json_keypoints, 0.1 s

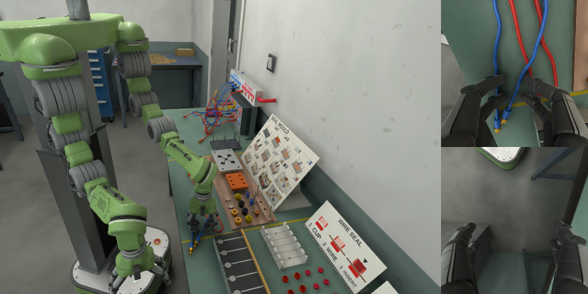R 406 -421 52, 0 0 -100, 82 57 0, 126, tips 18 -74 147, 18 74 147, -18 74 147, -18 -74 147. L 501 -145 15, 0 1 -100, 96 27 1, 25, tips 19 21 147, 18 -20 146, -18 -19 146, -18 19 146. Base. Camera 677 -762 756, -18 83 -52, 97 24 6
{"right": {"points": [405.7, -420.7, 171.6, 345.6, -462.4, 51.6, 465.6, -379.0, 51.5], "thumb": [18.4, -73.8, 146.7], "index": [18.4, 73.7, 146.7], "middle": [-18.4, 73.7, 146.7], "ring": [-18.4, -73.6, 146.7]}, "left": {"points": [500.4, -146.3, 134.6, 522.2, -139.1, 14.7, 479.2, -151.0, 14.4], "thumb": [18.6, 21.1, 146.5], "index": [18.4, -19.5, 146.3], "middle": [-18.4, -19.0, 146.1], "ring": [-18.4, 19.4, 146.2]}, "base": [0.0, 0.0, 0.000]}

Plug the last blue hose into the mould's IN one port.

{"right": {"points": [406.0, -420.7, 171.4, 345.9, -462.5, 51.4, 465.9, -379.2, 51.3]}, "left": {"points": [500.2, -146.4, 133.2, 521.3, -139.2, 13.3, 479.5, -150.7, 13.1], "thumb": [18.6, 19.8, 146.9], "index": [18.4, -19.4, 147.2], "middle": [-18.4, -23.1, 147.4], "ring": [-18.4, 20.2, 146.3]}}
